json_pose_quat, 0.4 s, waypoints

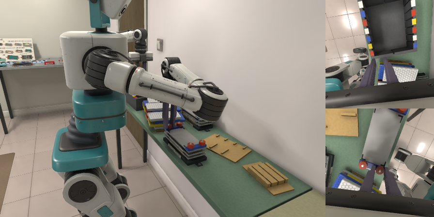R 321 -73 85, -1 0 -100, -96 -29 1, 27. L 300 336 177, 0 0 -100, 99 11 0, 23. Base. Camera 2 -863 500, 32 87 -37, 94 -33 2
{"right": {"position": [0.321, -0.073, 0.085], "rotation": [0.003, 0.803, -0.596, -0.003], "gripper": 0.027}, "left": {"position": [0.300, 0.336, 0.177], "rotation": [0.000, 0.666, 0.746, 0.000], "gripper": 0.023}, "base": [0.000, 0.000, 0.000]}

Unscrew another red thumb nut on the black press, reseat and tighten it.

{"right": {"rotation": [0.003, 0.809, -0.588, -0.003], "gripper": 0.033}, "left": {"position": [0.300, 0.335, 0.176], "rotation": [-0.001, 0.666, 0.746, 0.001]}}
